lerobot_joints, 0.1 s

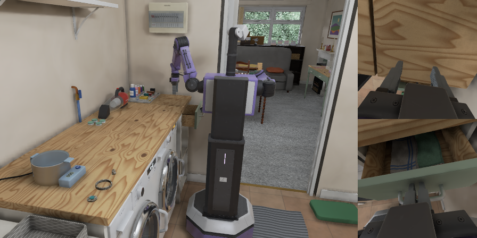R joints 98 3 57 89 -49 -11 -29, 440 201 842, 4 76 -65, 100 -5 0, 9. L joints 170 17 -23 115 1 -58 86, 408 428 994, 1 1 -100, 100 -5 1, 62. Torso joints 715. Base. Camera -1712 58 1509, 93 15 -33, 16 -99 1
{"right_j1.pos": 97.6, "right_j2.pos": 2.6, "right_j3.pos": 56.8, "right_j4.pos": 89.0, "right_j5.pos": -49.2, "right_j6.pos": -10.6, "right_j7.pos": -29.3, "right_grip.pos": 10, "left_j1.pos": 169.9, "left_j2.pos": 16.8, "left_j3.pos": -23.1, "left_j4.pos": 114.7, "left_j5.pos": 0.7, "left_j6.pos": -57.7, "left_j7.pos": 85.9, "left_grip.pos": 66, "t1.pos": 714.9, "forward.pos": 0.0, "left.pos": 0.0, "turn_left.pos": 0.0}

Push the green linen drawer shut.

{"right_j1.pos": 96.1, "right_j2.pos": -2.3, "right_j3.pos": 57.7, "right_j4.pos": 83.5, "right_j5.pos": -48.1, "right_j6.pos": -11.7, "right_j7.pos": -28.4, "right_grip.pos": 10, "left_j1.pos": 169.8, "left_j2.pos": 17.0, "left_j3.pos": -23.2, "left_j4.pos": 114.6, "left_j5.pos": 0.7, "left_j6.pos": -57.7, "left_j7.pos": 85.8, "left_grip.pos": 66, "t1.pos": 714.9, "forward.pos": 0.0, "left.pos": 0.0, "turn_left.pos": 0.0}
